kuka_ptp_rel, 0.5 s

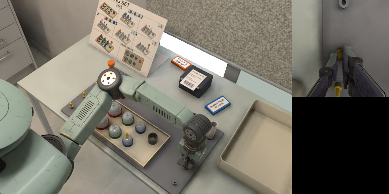R joints -6 109 82 101 70 94 82, 556 -357 48, 0 0 -100, -1 100 0, 7. Torso joints 597. Base. Camera 59 -514 1044, 52 37 -77, 59 -81 0

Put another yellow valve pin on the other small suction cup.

PTP_REL {A1 -7.60, A2 2.79, A3 -6.78, A4 1.92, A5 -4.63, A6 4.67, A7 3.00}
GRIP(0.0)
